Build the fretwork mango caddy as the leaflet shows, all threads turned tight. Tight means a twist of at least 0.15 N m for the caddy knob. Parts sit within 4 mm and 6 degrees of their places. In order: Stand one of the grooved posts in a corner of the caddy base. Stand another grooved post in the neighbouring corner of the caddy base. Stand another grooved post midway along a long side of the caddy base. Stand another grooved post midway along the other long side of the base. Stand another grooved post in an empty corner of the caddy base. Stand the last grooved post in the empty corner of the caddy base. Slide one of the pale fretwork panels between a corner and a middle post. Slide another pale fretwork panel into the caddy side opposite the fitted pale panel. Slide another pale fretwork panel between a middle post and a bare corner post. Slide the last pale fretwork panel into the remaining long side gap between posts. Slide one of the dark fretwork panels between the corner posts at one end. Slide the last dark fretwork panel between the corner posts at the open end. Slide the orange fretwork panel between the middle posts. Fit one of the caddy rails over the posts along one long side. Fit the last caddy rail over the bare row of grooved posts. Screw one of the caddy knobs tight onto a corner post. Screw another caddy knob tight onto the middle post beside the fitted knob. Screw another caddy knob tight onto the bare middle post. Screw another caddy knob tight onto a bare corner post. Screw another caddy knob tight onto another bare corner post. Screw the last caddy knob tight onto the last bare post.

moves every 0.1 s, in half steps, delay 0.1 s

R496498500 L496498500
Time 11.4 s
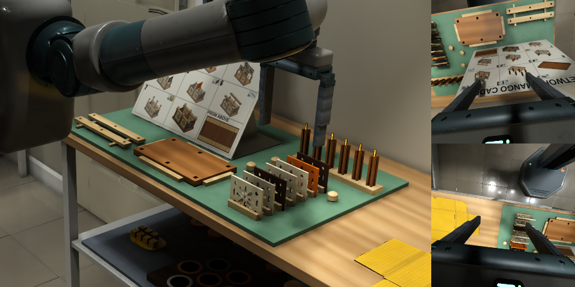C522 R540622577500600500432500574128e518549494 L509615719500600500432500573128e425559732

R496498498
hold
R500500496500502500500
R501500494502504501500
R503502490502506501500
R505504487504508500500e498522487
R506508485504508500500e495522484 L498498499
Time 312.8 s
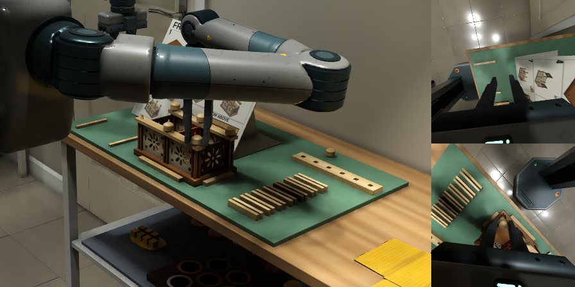C522 R494654636500600500400500506031e550594574 L440644730500600500574500567036e359567755

R498498499500392500500
R499500497500436500500
hold
R501498498500490500469
hold
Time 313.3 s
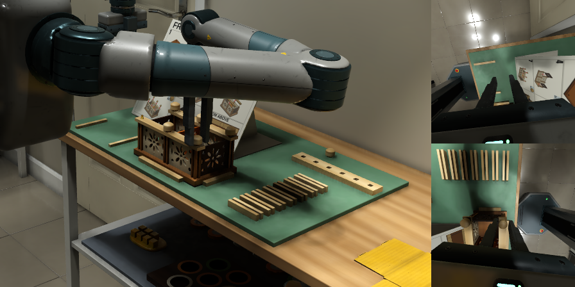C522 R494654636500600500419500441029e550593573 L440644730500600500574500567036e359566755

hold
hold
R498498499501508498500
R498498499501548498500
R498498499501592498500
R499498497500628500500e500502500
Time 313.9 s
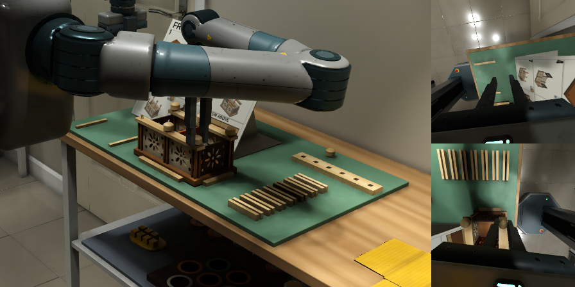C522 R494654636500600500413500451024e550594574 L440644730500600500574500567036e359566755

R499498497502644501500
R501500498502652501500
R501500498500654500500e501496498
R499500497500656500500
R499500497501656498500
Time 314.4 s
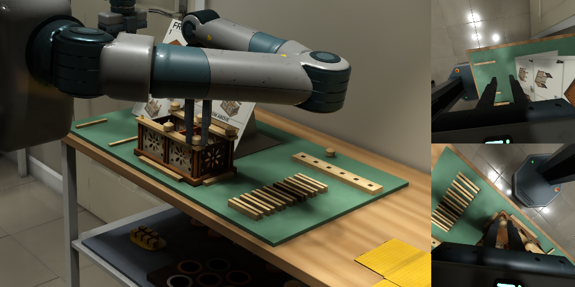C522 R494654636500600500406500535024e550594573 L440644730500600500574500567036e359567755

R499500497501656498500
R499500497500654500500
R499500497500654500500e498502504
R499500497500654500500
R499500497500656500500
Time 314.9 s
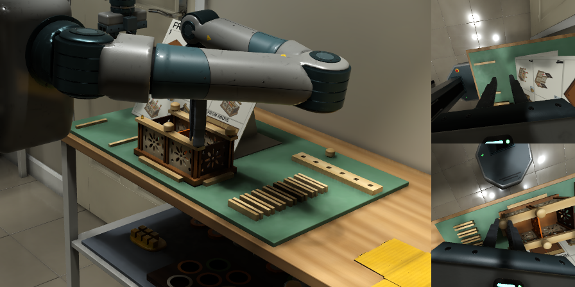C522 R494654636500600500483500599024e550594573 L440644730500600500574500567036e359567755

R499500497500656500500e498502504
R501500498500656500500
R501500498500656500500e503498499
R499500497500656500500
R499500497500656500500
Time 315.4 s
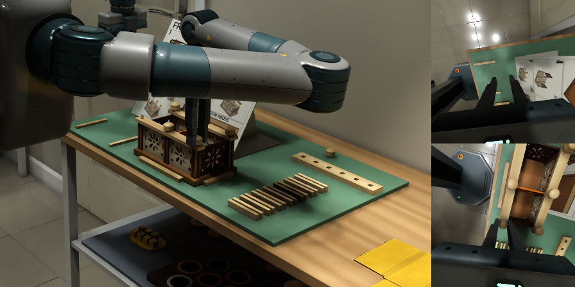C522 R494654636500600500583500556024e550594574 L440644730500600500574500567036e359567755

R499500497500654500500
R499500497500654500500
R499500497500654500500e500498500
R499500497500656500500
R499500497500656500500
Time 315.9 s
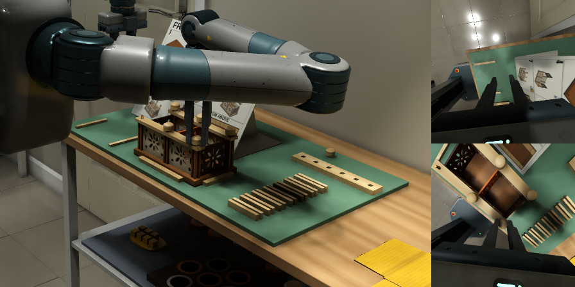C522 R494654636500600500594500466024e550594574 L440644730500600500574500567036e359567755

R499500497500656500500
R499500497500656500500
R499500497500656500500e500500500
R499500497500654500500
R499500497500648500500
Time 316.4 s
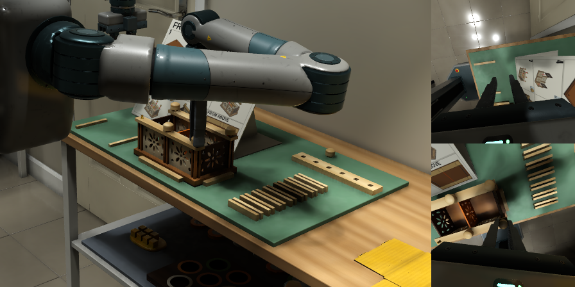C522 R494654636500600500517500401024e550595573 L440644730500600500574500567036e359567755

R499500497500608500500
R499500497500564500500
hold
hold
hold
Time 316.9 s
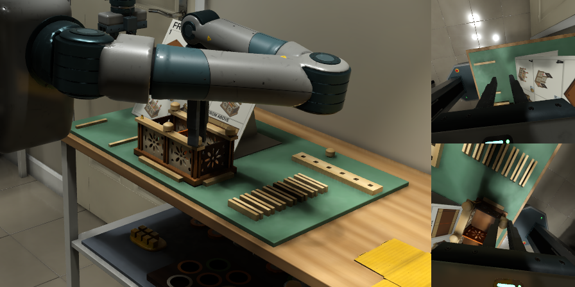C522 R494654636500600501452500412024e550595573 L440644730500600500574500567036e359567755

hold
R498500499498500499510
R498500499498500499507
hold
hold
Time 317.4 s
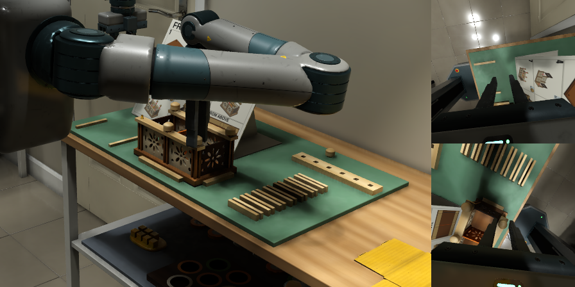C522 R494654636500600500450500413033e550595574 L440644730500600500574500567036e359567755

R501498498500492500500
R501498498500454500500
R501498498500410500500
R499498497500376500500e502494496
R498498499500358500500
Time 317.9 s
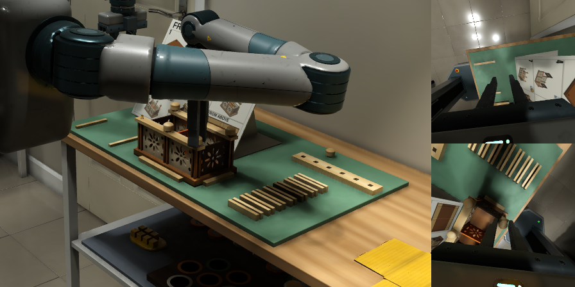C522 R494654636500600500476500403031e550595574 L440644730500600500574500567036e359567755

R498496499500352500500
R498498499500348500500
R499498497500348500500
R499498497500348500500e502500496
R499498497500348500500
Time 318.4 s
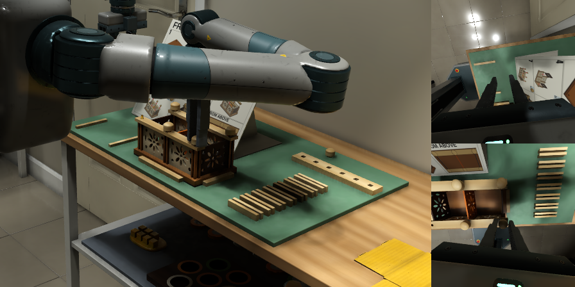C522 R494654636500600500561499421031e550594574 L440644730500600500574500567036e359567755

R499498497500348500500
R498498499500348500500e502496496
R498498499500348500500
R498498499500348500500
R499498497500354500500
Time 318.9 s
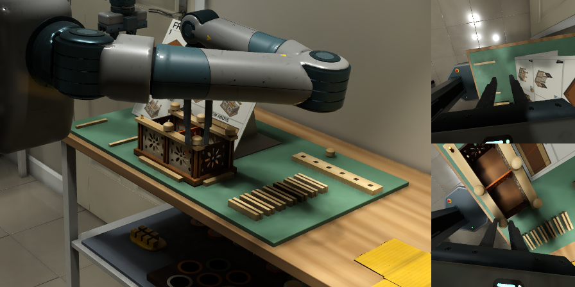C522 R494654636501600500599499511031e550594574 L440644730500600500574500567036e359567755

R499498497500392500500
hold
hold
R499498497500492500469
hold
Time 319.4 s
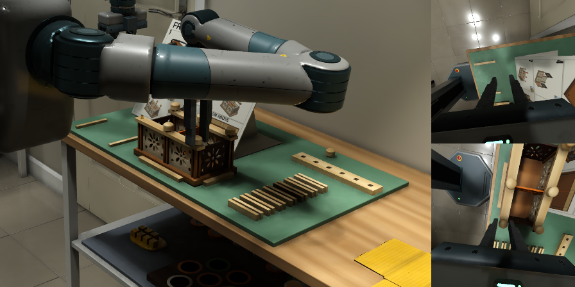C522 R494654636500600500571500570031e550594573 L440644730500600500574500567036e359567755

hold
hold
R498498499500498500500
R498498499500482500500
R498498499500468500500
R498502499500468500500
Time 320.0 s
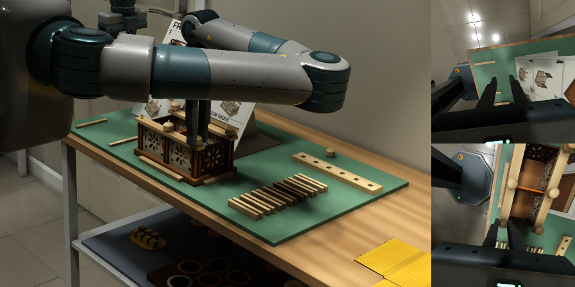C522 R494653636500600500568500574024e550594574 L440644730500600500574500567036e359567755

R499506497500482500500
R499506497500506500500
R499506497500532500500e502498496
R499506497500572500500
R499506497500610500500
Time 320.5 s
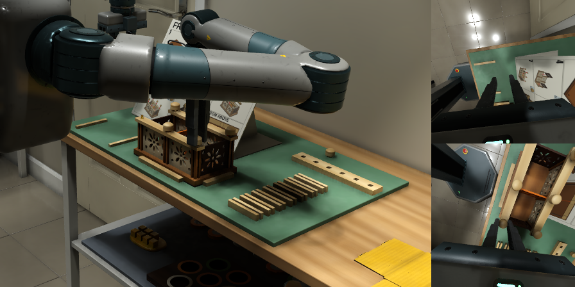C522 R494654636500600500564500577024e550594574 L440644729500600500574500567036e359567755

R499506497500636500500
R499506497500648500500
R499506497500654500500
R499506497500656500500e502502496
R499506497500656500500
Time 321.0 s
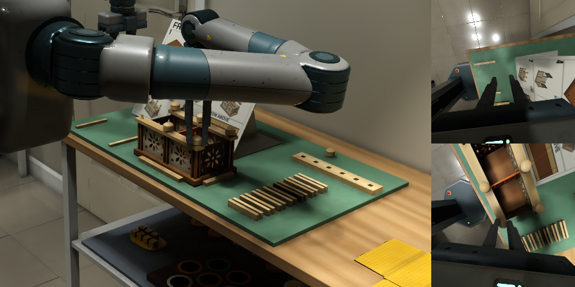C522 R494654636500600500600500494024e550595574 L440644730500600500574500567036e359567755

R501506498501656498500
R501504498501654498500
R501504498501652498500
R499502497500650500500
R499502497500648500500
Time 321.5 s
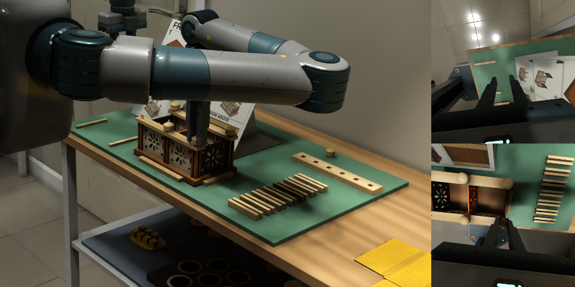C522 R494654636501600500556500417024e550594574 L440644730500600500574500567036e359568755

R499500497500650500500e501502498
R499500497500642500500
R499500497500606500500
R499500497500562500500
hold
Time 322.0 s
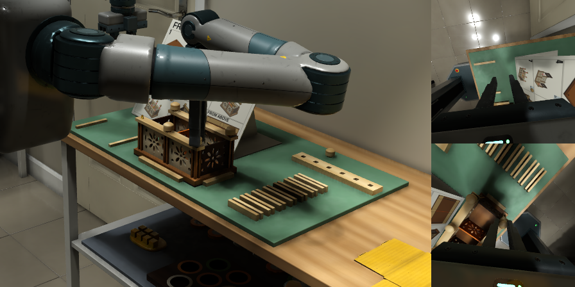C522 R494654636500600500466500406024e550595574 L440644730500600500574500567036e359567755

hold
hold
hold
R499498497500502500512
hold
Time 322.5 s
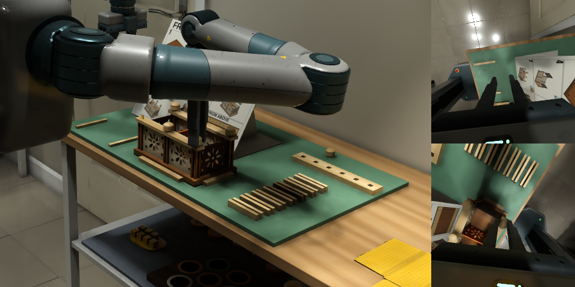C522 R494654636500600500456500410024e550595574 L440644730500600500574500567036e359567755

hold
hold
R498496499
R498476499
R502456501500498500500
R514446507500480500500
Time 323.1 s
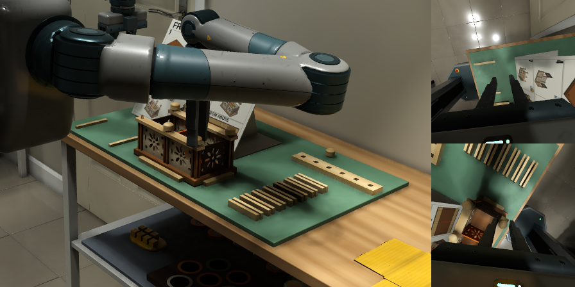C522 R494653636500600500455500411036e550595574 L440644730500600500574500567036e359567755

R534450518500458500503
R563466535500440500500
R590484552500432500500e503492486
R613502564500428500500
R623514571501426498503
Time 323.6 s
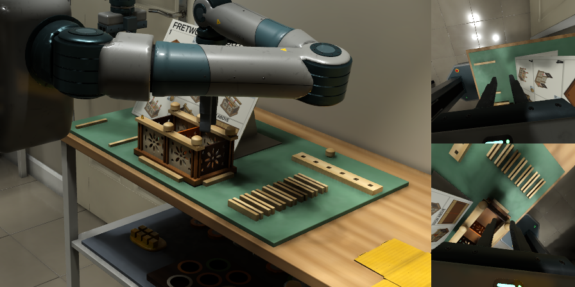C522 R502645641500600499480499402039e550590573 L440644730500600500574500567036e359567755

R626524573501426498500
R628530574503426499500
R629532572503426499500
R629536572503426499500
R626538573502424496500
